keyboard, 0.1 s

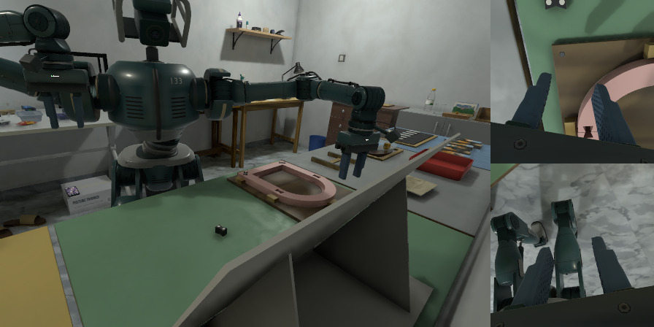R -415 153 594, 0 100 0, -93 0 -36, 41. L 315 269 657, -1 100 0, -91 0 -41, 44. Base. Camera 337, 2 36 93, 100 -6 0

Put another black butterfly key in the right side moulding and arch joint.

L> d13 f2 s13 q4
